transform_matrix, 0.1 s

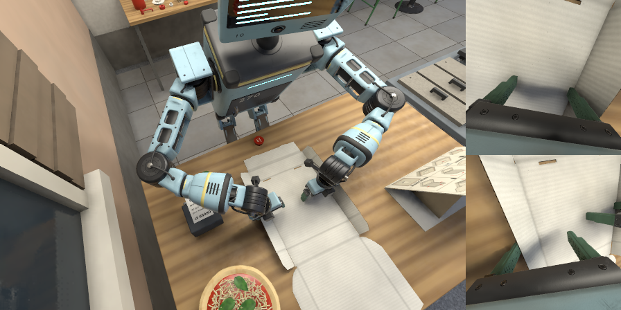R 519 -150 53, 1 34 -94, 1 94 34, 92. L 517 60 15, 1 0 -100, 0 100 0, 100. Base. Camera 690 -329 835, -49 16 -86, 37 93 -4
right matrix: -1.000 0.008 0.010 0.519 0.011 0.941 0.339 -0.150 -0.006 0.340 -0.941 0.053; gripper: 0.092
left matrix: -1.000 -0.001 0.006 0.517 -0.001 1.000 0.000 0.060 -0.006 0.000 -1.000 0.015; gripper: 0.100
base: 0.000 0.000 0.000

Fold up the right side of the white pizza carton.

right matrix: -1.000 0.003 0.008 0.520 0.005 0.936 0.351 -0.131 -0.006 0.351 -0.936 0.058; gripper: 0.090
left matrix: -1.000 0.001 0.004 0.517 0.001 1.000 -0.009 0.059 -0.004 -0.009 -1.000 0.001
base: 0.000 0.000 0.001
